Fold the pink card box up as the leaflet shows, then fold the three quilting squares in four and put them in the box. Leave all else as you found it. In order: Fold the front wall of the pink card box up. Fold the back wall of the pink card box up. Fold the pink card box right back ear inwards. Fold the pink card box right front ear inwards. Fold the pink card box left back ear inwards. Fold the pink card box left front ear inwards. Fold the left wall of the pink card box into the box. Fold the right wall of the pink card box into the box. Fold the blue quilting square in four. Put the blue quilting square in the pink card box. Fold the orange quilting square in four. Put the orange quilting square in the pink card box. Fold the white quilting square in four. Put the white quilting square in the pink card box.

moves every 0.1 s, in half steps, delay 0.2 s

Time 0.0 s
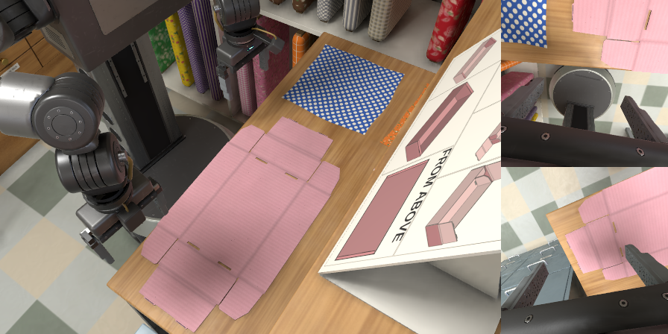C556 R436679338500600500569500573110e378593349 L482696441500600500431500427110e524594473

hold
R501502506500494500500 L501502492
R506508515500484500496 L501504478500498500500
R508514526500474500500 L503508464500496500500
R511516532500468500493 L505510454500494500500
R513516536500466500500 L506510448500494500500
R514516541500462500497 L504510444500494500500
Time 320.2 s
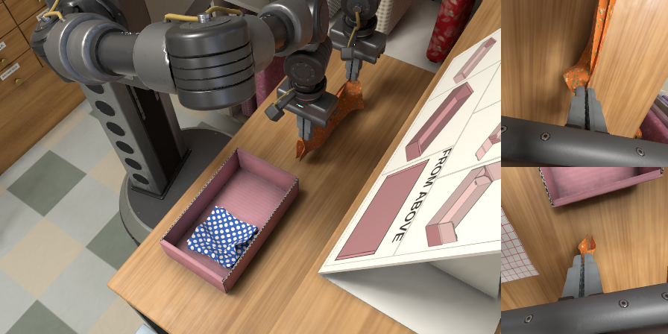C556 R515694399500600500419500559003e480598356 L544694440500600500419500559002e544603497

R518480487 L518480487
R516486490500498500500 L516484490
R513488492 L511488492
L507494495
hold
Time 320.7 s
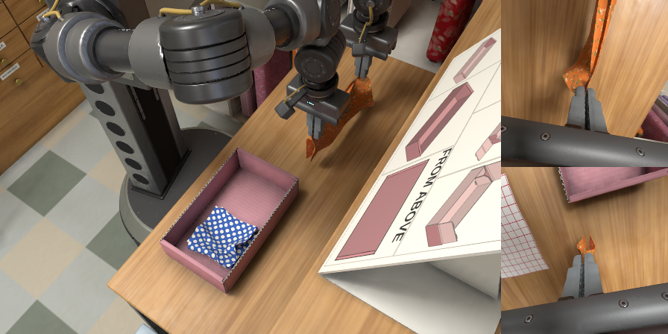C556 R519690396500600500419500558003e479596356 L548691437500600500419500558002e543601495

hold
hold
hold
hold
hold
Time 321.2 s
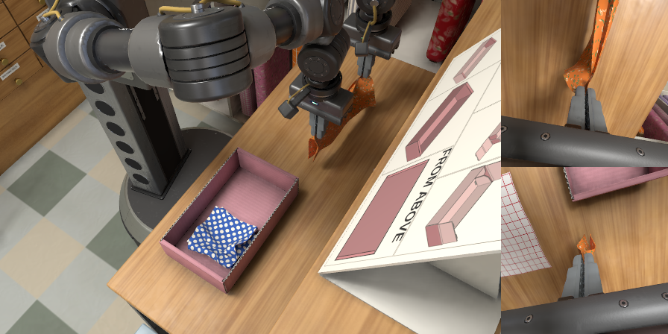C556 R519690396500600500419500558003e479596356 L548690436500600500419500558002e543601495

hold
hold
hold
hold
hold
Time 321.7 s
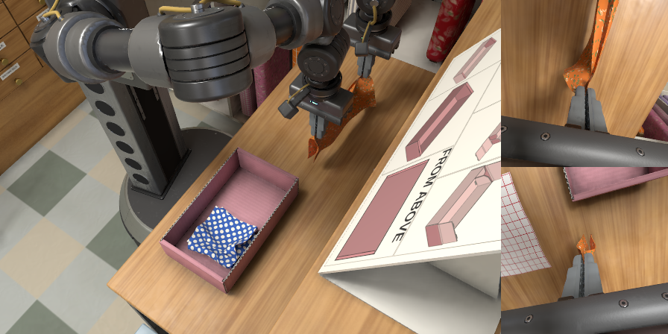C556 R519690396500600500419500558003e479596356 L548690437500600500419500558002e543601495

hold
R498506500498500498500 L500506502498500500500
R498516502 L497516504496500497500
R495524503497500495500 L495524503497500495500
R495526505495500493500 L495528503497500493500
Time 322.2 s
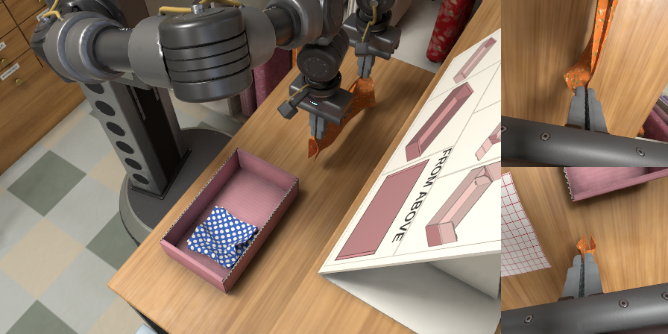C556 R519692396501600499419501558003e479597356 L548692437501600499419502558002e543602496

R493528505495500493500 L493528503495500493500
R491528505495500493500 L491528507495500493500
R489526508495500493500 L489526508495500491500
R486524510495500491500 L486524510495500491500
R482524513493500491500 L480522513493500491500
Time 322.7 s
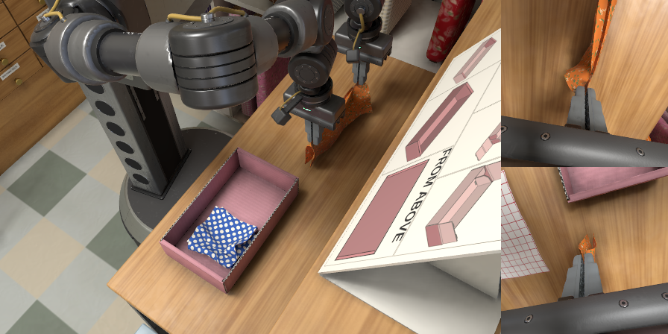C556 R517698398507600495419509558003e481600357 L546699438508600495419509558002e545606498

R478522515493500491500 L478522515493500491500
R475522518493500491500 L475522517491500491500
R475522518493500491500e517504523 L477522519493500491500
R475526517494500489500 L475524518493500491500
R477526517492500489500 L477526517493500491500
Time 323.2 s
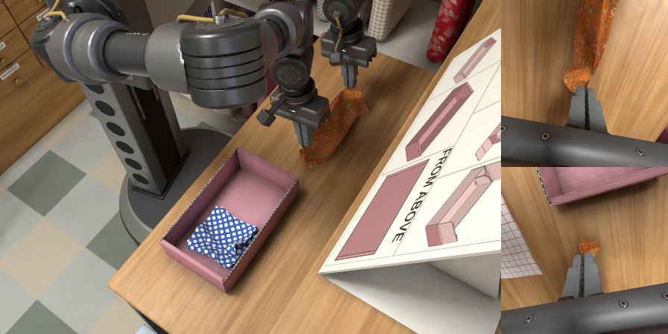C556 R512704401515598489420518557003e484603360 L541704442515598489420519557002e547609501

R475526517492500489500 L475528517492500489500
R477526517491500491500 L477528517492500489500e501512494
R477526517493500491500 L477526517494500489500
R478526515493500491500 L478524515493500491500
R478526513493500491500 L478524513493500491500
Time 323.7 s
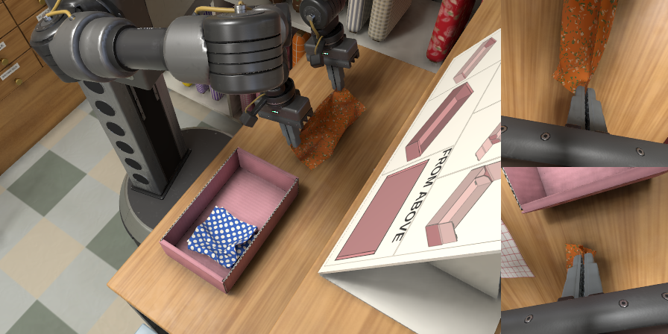C556 R507710405523596484422528556003e490606368 L535711446524596483422529555002e548612501

R480524513493500491500 L480524513495500491500
R482524515493500491500 L482524513495500493500
R482522513495500491500 L482522513495500493500
R482520513495500493500e522512556 L484522514495500493500
R484518510495500495500e519504562 L484518512495502493500
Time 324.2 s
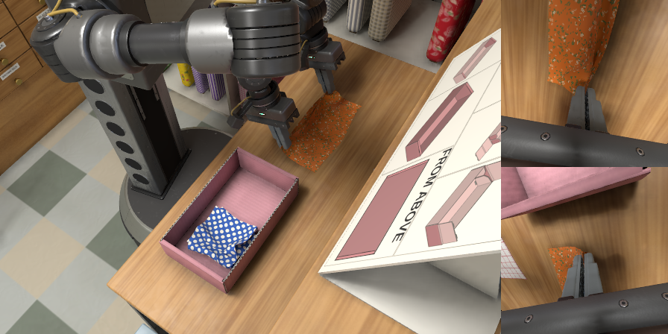C556 R502716409530593479425537555003e497611380 L531716449530593479424536554002e548617497

R486516510495500495500e517498563 L487516508497500493500
R489512508497498495500e512498552 L489512508497500495500
hold
L498502502
hold
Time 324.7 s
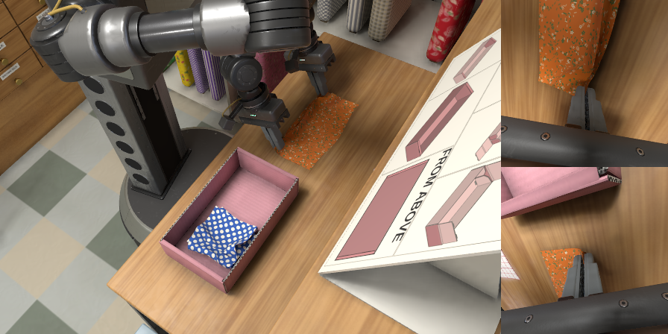C556 R499719410533591477425540553003e500612392 L528719451533591476425540553002e547620494

hold
hold
R500500500500502500510 L500498500500500498510
R500498500500502500506 L500498500500500498506
hold
hold
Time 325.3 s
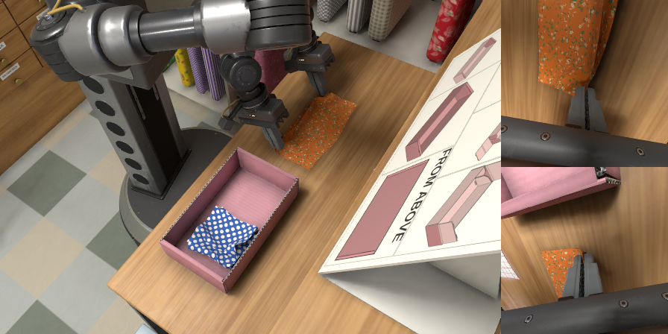C556 R499719410533592477426540554011e500612392 L528719451533591476426541553012e547620493

R500500500500500500497
hold
R500500500500500500512 L500498500500500500508
R498498500
R498496502500500500517 L498496502500500500513
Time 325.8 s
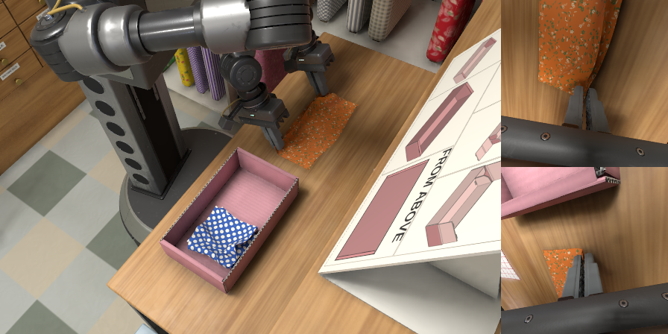C556 R499719410533592477426540554003e500611392 L528719451534591477426541553007e547620493

L498496502
R500494502 L498492502500500502500
R498490502502498502500 L498490502502500502500
R495482503503498505503 L495484503503502505503
R493478505505498509500 L491480505507502507500
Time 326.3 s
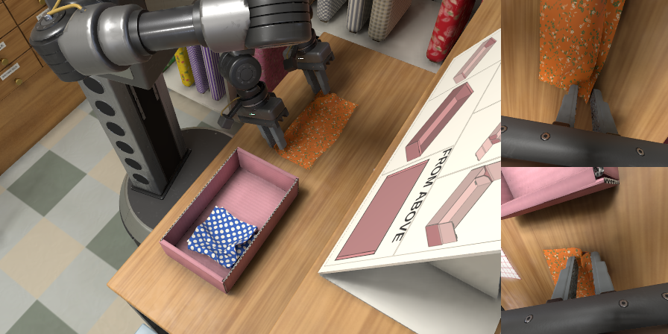C556 R499717411532592477425539554023e500610392 L528718451533592477425540553023e547619494

R491476507506498511500 L491474507509502509500
R491474509506496511500 L491474507508504511500
R493476509506496511500 L491476507508504511500
R493478507504496511500 L491480505507504509500
R497484506505498507500 L493486503505502507500
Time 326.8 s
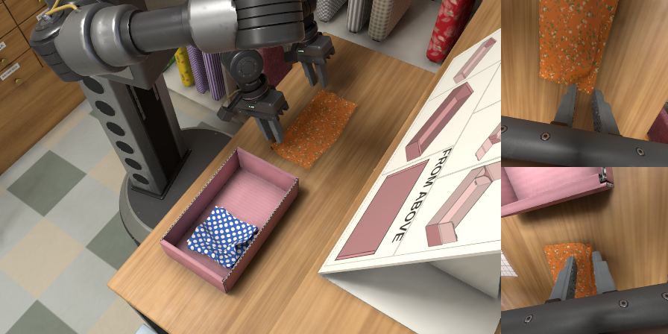C556 R497712412525595482421531553023e496604384 L526712453525595482424531557023e547613498

R498492502 L496492501
hold
hold
hold
R502500502500494502503 L509498495502506498503
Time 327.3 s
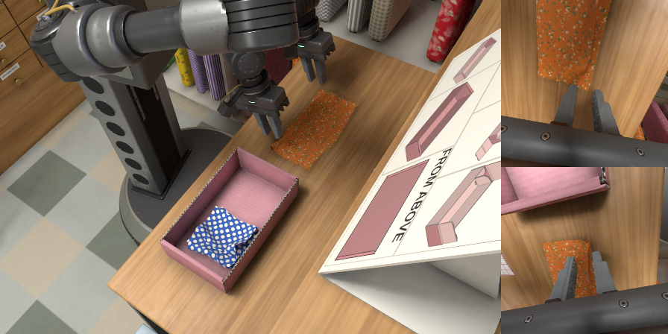C556 R497710413523596484420528553023e495602381 L525710453522596484424528559023e547611499

R504498503499490504505 L516496490504512499504
R506498503499486506500 L522496485505516497500
R508498501497484506503 L524496485505518497506
R508498503497482506500 L527494484505520497500
R510496503497480506503 L529494482505522497500
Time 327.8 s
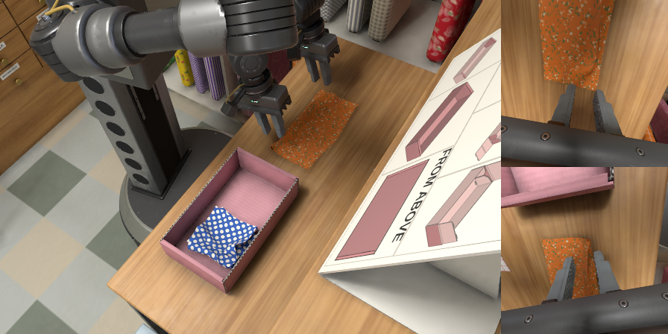C556 R498710413521597485414525545031e494602380 L529710451522596484431527568029e548611500

R510496503499478506500 L529494482505522497500
R508496503499478506503 L531494480507524497504e499492504
R508496503499478506500 L531492480507524497500e498492502
R510496503497478506503 L533492481507524497500e498492502
R510496503497478506500 L531494482505524497500e499494504
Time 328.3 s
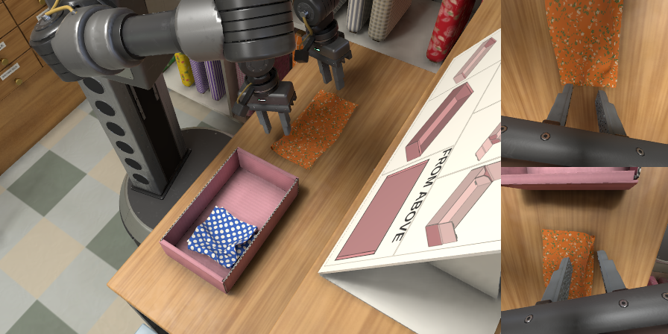C556 R500709414518597487407521530037e493602377 L536708446522596485445525580033e548610501

R512496504499476508503 L533496483505526497504e500496502
R512496504499476508500 L531496482507526497500
R512498504499476506504 L531494482507524497503
R511498506499476506500 L531494484505524495500
R511498506499476506503 L530496486505524495500
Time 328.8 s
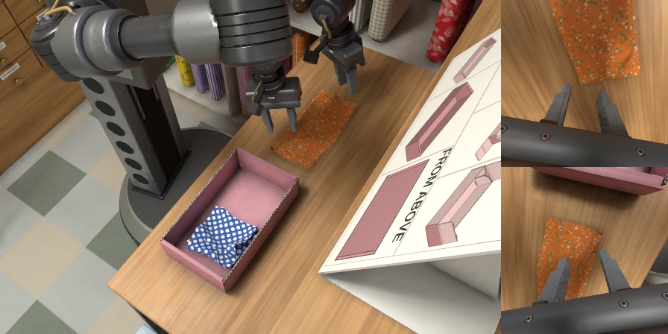C556 R503708415515598489402516511047e492602375 L544707442521597485463522590040e548609501

R511498506499476506500 L528498488505524497500
R511500506499476506504e498494500 L528498488507524497506
R513500506499476506500 L528498490507526497500
R515500506499474504504 L530496490505526495503
R515500508501474504500 L529496492505526495500
